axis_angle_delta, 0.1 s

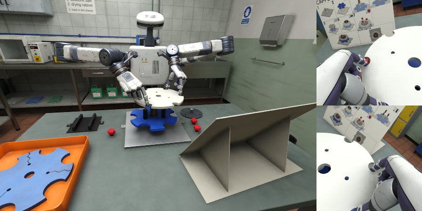R 563 -94 160, -16 27 -95, 86 51 0, 59, tips 15 -4 125, 15 96 126, 6 45 63, -10 43 56, -22 42 51. L 456 87 160, 15 -26 -95, -86 -51 0, 59, tips 16 4 125, 15 -96 126, 6 -45 62, -10 -43 56, -22 -42 51. Base. Camera 1157 -114 420, -89 15 -44, 15 99 3

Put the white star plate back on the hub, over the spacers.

right position: -0.1 0.2 0.2; rotation: -0.82 -0.51 -0.28 0.2; gripper: 4.4; thumb: 0.0 2.8 0.1; index: 0.1 -2.8 0.0; middle: 0.0 0.0 0.0; ring: 0.0 0.0 0.0; little: 0.1 -0.1 0.0
left position: -0.1 0.3 0.1; rotation: -0.96 -0.10 -0.25 0.2; gripper: 4.4; thumb: 0.0 -2.8 0.1; index: 0.1 2.7 0.1; middle: 0.0 0.0 0.0; ring: 0.0 0.0 0.0; little: 0.0 0.0 0.0
base: 0.1 -2.2 0.0
